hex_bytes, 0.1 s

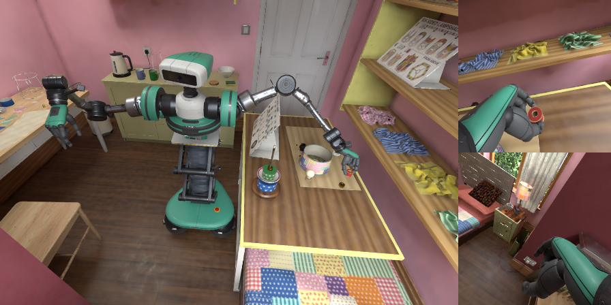R -617 549 720, 17 99 -1, 3 -1 -100, 39, tips 15 10 125, 15 83 126, 6 44 74, -10 40 66, -21 39 59. L 639 766 784, 7 91 -41, -99 1 -14, 15, tips 15 -25 124, 15 -67 125, 6 -44 64, -10 -41 57, -21 -41 52. Base. Camera 1705, 2 64 77, 100 -3 0

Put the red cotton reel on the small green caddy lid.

8008008008008008009868008008008008008008008008008008008008008008008958EF78876981391BFF0800800800800800800800800800800800800800800800800800800
